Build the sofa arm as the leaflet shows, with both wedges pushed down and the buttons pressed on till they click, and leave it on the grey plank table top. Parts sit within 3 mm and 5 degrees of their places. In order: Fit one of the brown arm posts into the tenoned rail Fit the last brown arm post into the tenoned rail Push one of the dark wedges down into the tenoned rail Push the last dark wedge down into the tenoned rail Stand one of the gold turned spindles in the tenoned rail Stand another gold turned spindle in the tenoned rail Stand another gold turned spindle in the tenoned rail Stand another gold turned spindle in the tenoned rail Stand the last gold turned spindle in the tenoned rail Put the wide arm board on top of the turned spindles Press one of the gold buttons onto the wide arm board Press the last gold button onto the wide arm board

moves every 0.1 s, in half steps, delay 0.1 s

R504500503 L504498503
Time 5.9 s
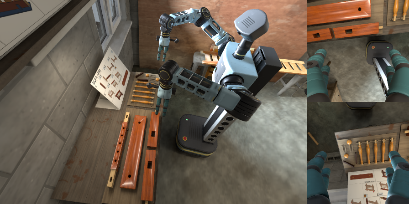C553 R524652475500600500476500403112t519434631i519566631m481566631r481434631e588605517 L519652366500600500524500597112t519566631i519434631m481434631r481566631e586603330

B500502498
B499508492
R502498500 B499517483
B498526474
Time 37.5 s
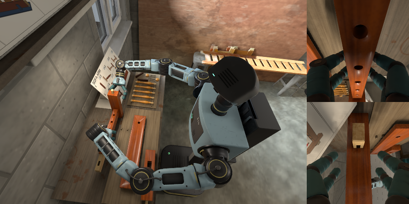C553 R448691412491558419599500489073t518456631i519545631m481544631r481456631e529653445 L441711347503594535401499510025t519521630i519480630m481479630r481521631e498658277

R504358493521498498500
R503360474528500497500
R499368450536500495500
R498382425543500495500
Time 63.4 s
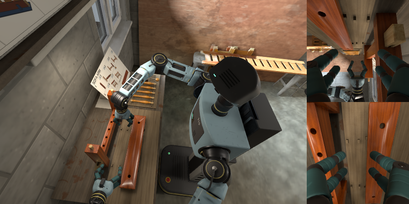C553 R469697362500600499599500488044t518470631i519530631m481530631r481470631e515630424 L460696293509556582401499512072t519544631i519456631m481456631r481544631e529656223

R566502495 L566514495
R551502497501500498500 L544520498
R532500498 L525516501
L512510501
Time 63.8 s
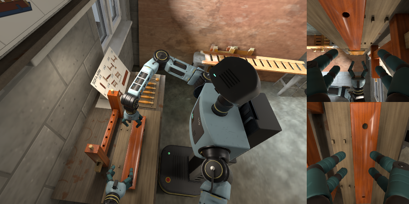C553 R479697361501600499599499488044t518470631i519530631m481530631r481470631e517629427 L470698292510556582401499513072t519544631i519456631m481456631r481544631e535654220

R508500500
hold
hold
hold
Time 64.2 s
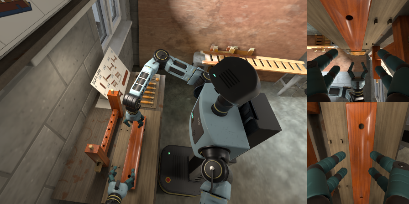C553 R480697361501600499599499488044t518470631i519530631m481530631r481470631e517629427 L471699292511556582401500513072t519544631i519456631m481456631r481544631e536654220

hold
hold
R499500502 L499498502
hold
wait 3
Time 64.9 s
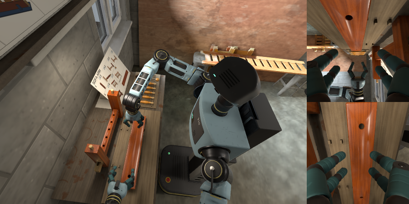C553 R480698361501600499599499488044t518470631i519530631m481530631r481470631e517629427 L471699292511556582401500513072t519544631i519456631m481456631r481544631e535654220

B500497500
L502500501 B500490500
B499485500
B499488500
B500489499
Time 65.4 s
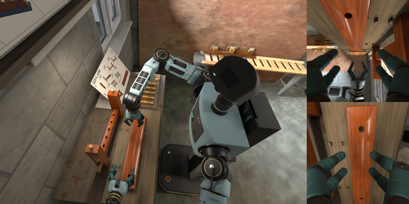C553 R480698364501600499599499488044t518470631i519530631m481530631r481470631e517629431 L471699295511556582401500513072t519544631i519456631m481456631r481544631e536654223

B500480499
B500469500
B500465500
B500472499
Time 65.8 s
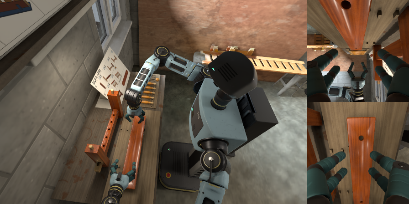C553 R481698373501600499599499488044t518470631i519530631m481530631r481470631e519629443 L472700304511555583401500513072t519544631i519456631m481456631r481544631e537654235

B500485500
B500491500
R500498484 B500488500
B500486500
